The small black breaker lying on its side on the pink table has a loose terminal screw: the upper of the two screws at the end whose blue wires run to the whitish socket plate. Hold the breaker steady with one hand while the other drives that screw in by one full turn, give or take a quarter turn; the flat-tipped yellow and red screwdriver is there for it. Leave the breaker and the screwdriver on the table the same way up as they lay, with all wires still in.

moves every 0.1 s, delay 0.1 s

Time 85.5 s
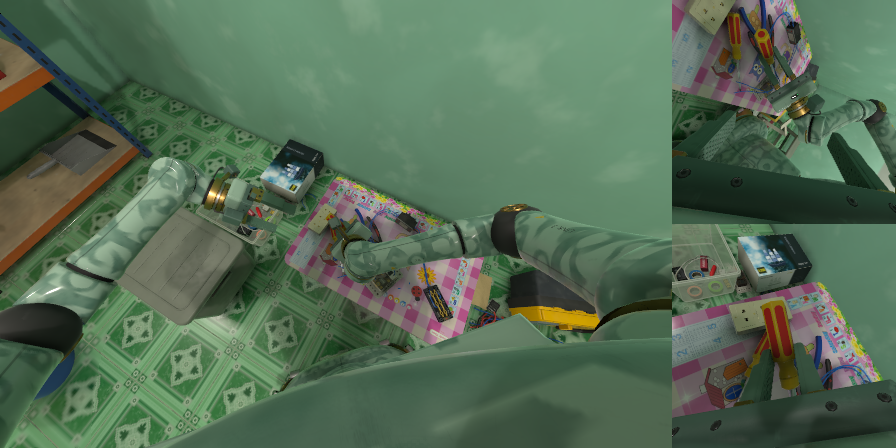C566 R505658315482572567564456563025e581589284 L470617303583554484555416499110e399579244

R510527494492496498500
R515519491494497499500
R521513489497498499500e514497497
R523509487
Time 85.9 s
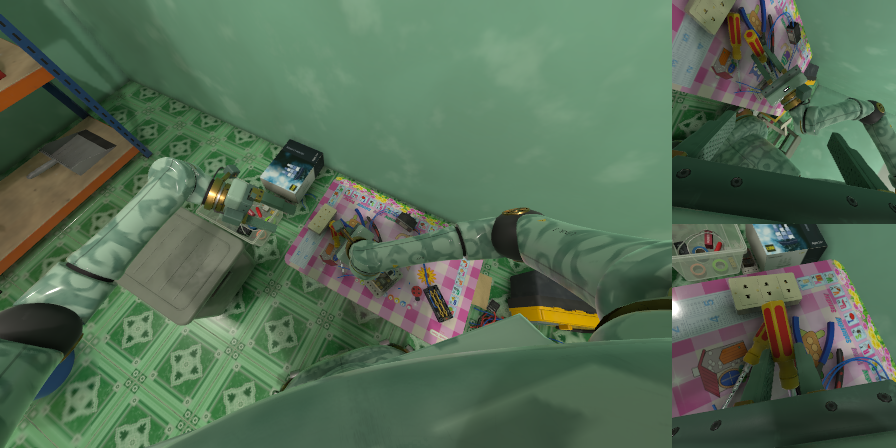C566 R509669313481579559559461571025e582590283 L470617303583554484555416499110e399579244

R519508489498500498500
R514510492497500496500
R508512496496500493500
R503514498494500491500
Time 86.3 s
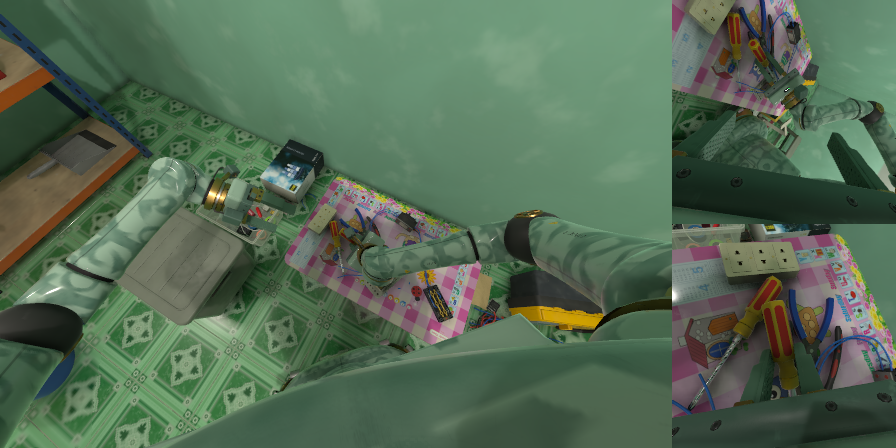C566 R517673309484581556557462572025e587589281 L470617303583554484555416499110e399579244

R501514499493500491500
R500513499494500492500
R500507499497500495500
R500502499499500498500
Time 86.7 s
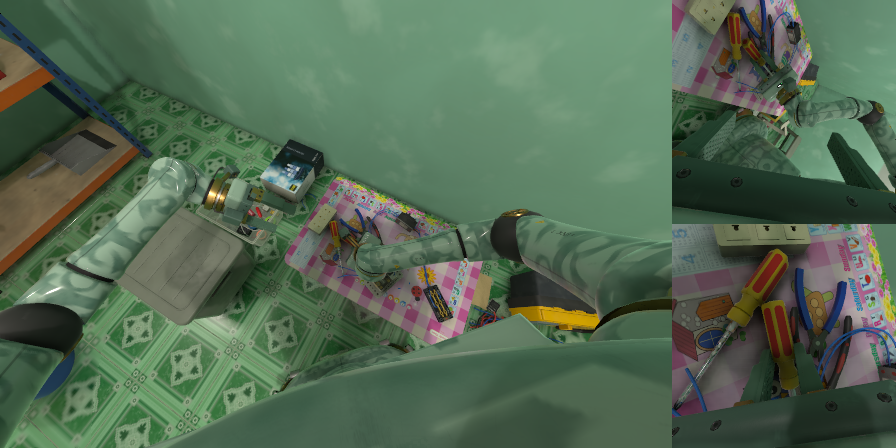C566 R518679308494587549553461576025e581590282 L470617303583554484555416499110e399579244

hold
hold
R500499500500500500511
R500496499500500500513
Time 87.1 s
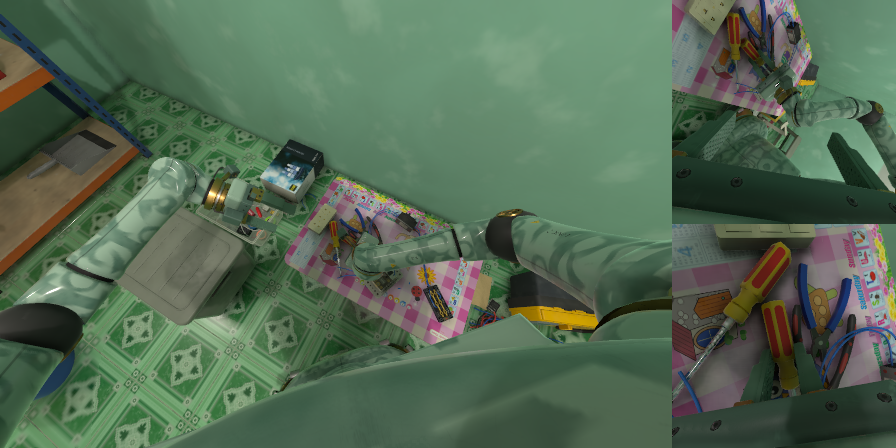C566 R518680308496588548552461576025e580590283 L470617303583554484555416499110e399579244

R500487493
R501477488500500500507e509492507
R502468485e511489509
R502464484500500500522e511489509
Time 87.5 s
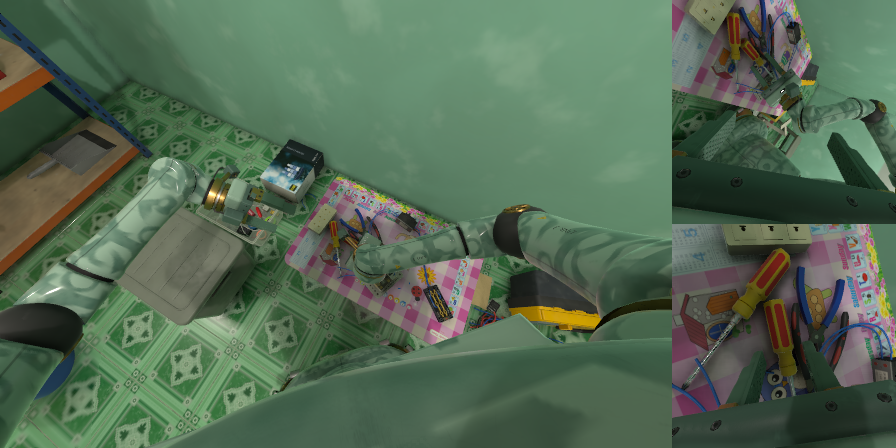C566 R518673305496588548552461576045e582589284 L470617303583554484555416499110e399579244

R502460483e510489509
R501456483501500500521e508489510
R502455483e505488511
R502454482500500499521e502488512
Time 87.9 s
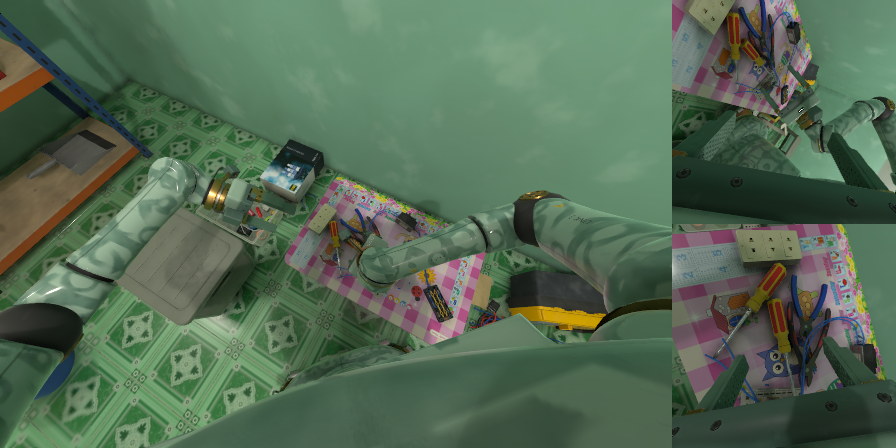C566 R519656297495588548552461576088e587584288 L470617303583554484555416499110e399579244

R502453482e499488513
R501456483e495489514
R501472489e495492510
hold
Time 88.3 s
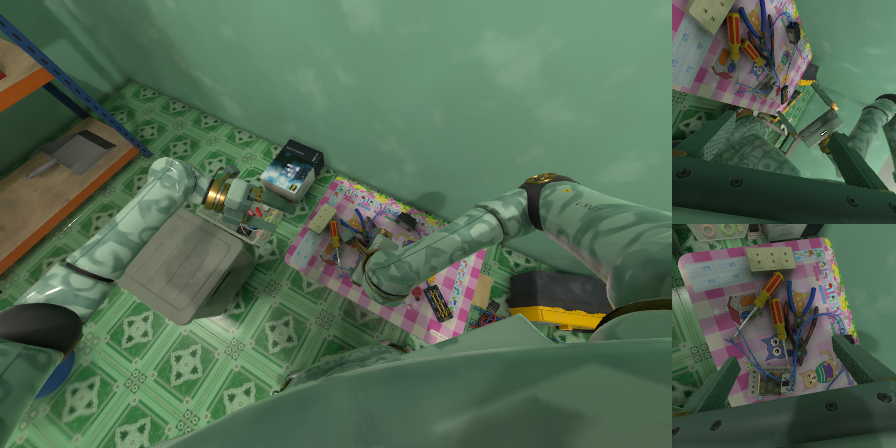C566 R519638290495588548552461576110e588579293 L470617303583554484555416499110e399579244

R500498500
R500499500
hold
hold
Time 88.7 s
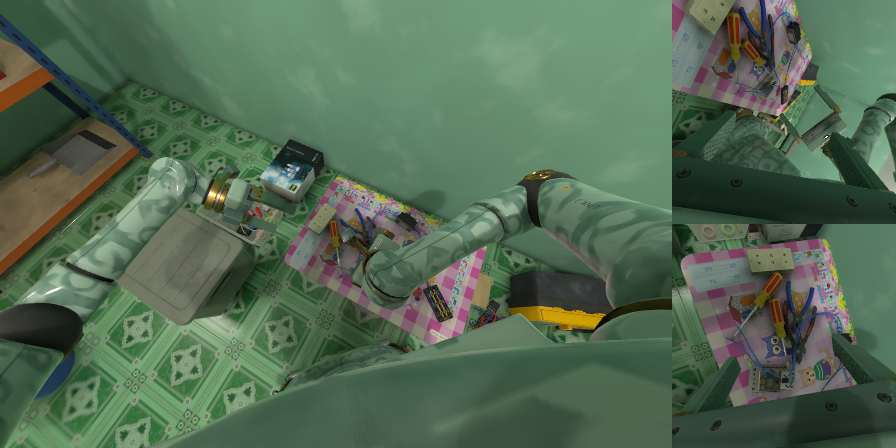C566 R519637290496588548552461576110e587578294 L470617303583554484555416499110e399579244

hold
hold
hold
hold
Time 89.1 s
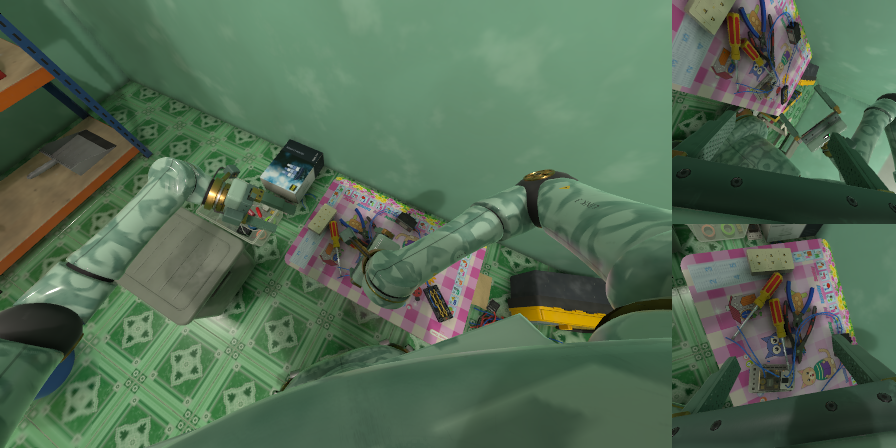C566 R519637290496588548552461576110e587578294 L470617303583554484555416499110e399579244

hold
hold
hold
hold
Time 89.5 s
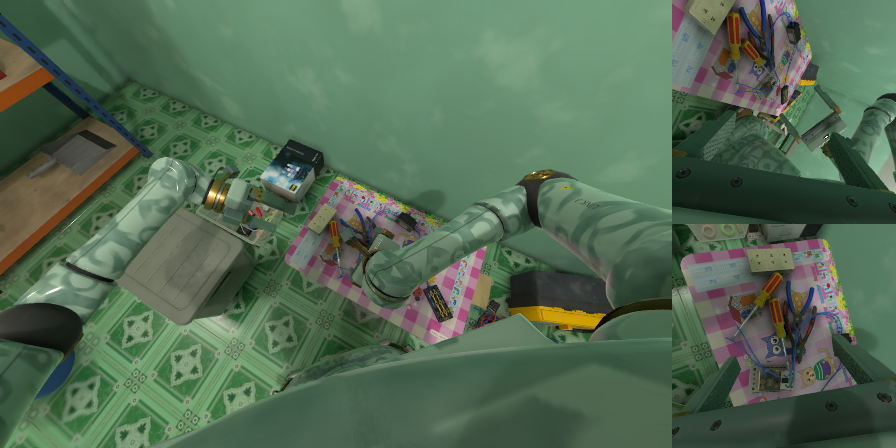C566 R519637290496588548552461576110e587578294 L470617303583554484555416499110e399579244

done
